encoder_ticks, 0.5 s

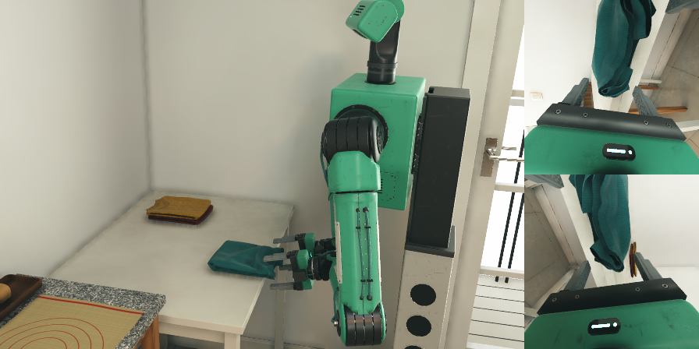R joints 26 32 -112 112 -61 -94 18, 328 -88 788, 96 11 -24, 24 3 97, 84. L joints -12 19 -70 105 -82 -77 4, 316 39 790, 96 11 -24, -24 -3 -97, 84. Torso joints 720. Base. Camera -110 1391 1586, 31 -90 -32, -94 -33 3
2341,2417,770,3320,1354,977,2257,84,1917,2265,1253,3247,1120,1174,2091,84,720,0,0,2048

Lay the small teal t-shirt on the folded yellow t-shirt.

2353,2414,764,3320,1365,976,2259,70,1922,2265,1258,3246,1124,1177,2085,70,720,0,0,2048
